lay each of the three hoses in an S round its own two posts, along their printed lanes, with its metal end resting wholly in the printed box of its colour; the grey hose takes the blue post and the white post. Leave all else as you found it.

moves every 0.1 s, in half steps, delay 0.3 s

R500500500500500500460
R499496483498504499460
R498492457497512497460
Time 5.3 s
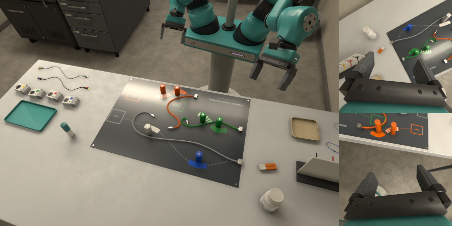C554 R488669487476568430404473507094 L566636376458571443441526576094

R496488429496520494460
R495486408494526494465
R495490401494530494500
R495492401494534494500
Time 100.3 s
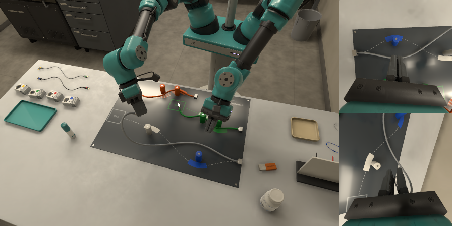C554 R460658373532579447520440422011 L520678360465576444415500553002

R496404524493482515500 L478514509
R500404525491482514500 L480512510
R504404525490482511500 L480512510
R507406528488478511500 L477512511503500499500
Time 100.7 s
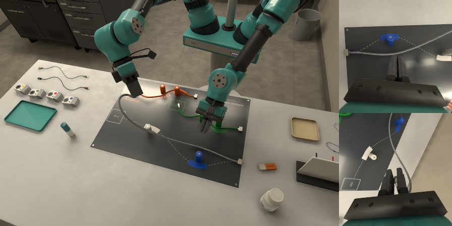C554 R459637379531580448538439430011 L516681362465575444415500553002

R509422530489474509500 L476512509
R504456533494472506500 L481504500
R495498532501470504500 L489500490
R483534539504470501500 L487496477
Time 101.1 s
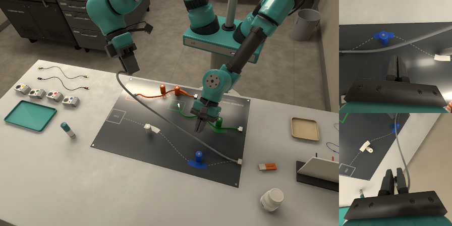C554 R460616385532578446554439443011 L511684364466576445415500553002

R471560543506470500500 L482494460
R466576544507468498500 L479492451
R470584538506470496500 L480492447
R476592534504470493500 L481492443
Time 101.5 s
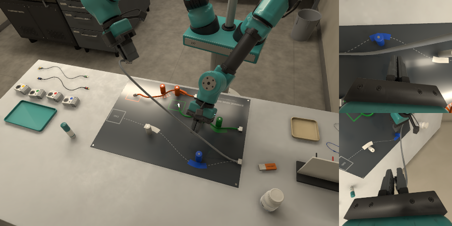C554 R458618393541579455567440456011 L508684360466576445415500553002

R486596529504470493500 L481492443497498501500
R499596523504472495500 L481490445
R507598517504472495500 L481490443496498499500
R521598511504474495500 L481492445
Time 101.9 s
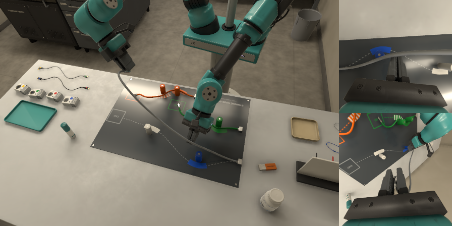C554 R452637401553579469574439471011 L503682349466576445415500553002

R531598508503474497500 L482492447
R542582506504472499500 L483492456497500501500
R548564508506472500500 L484496467
R552538522509472499500 L483504482
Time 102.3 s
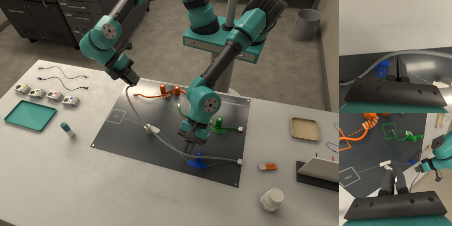C554 R455659404561577482576437485011 L499681337466576444415501552002

R551514536513470500500 L484514499503500499500
R556500542515470501500 L483524507
R558500541518470502500 L480530508502502501500
R550498534518474504500 L483530507
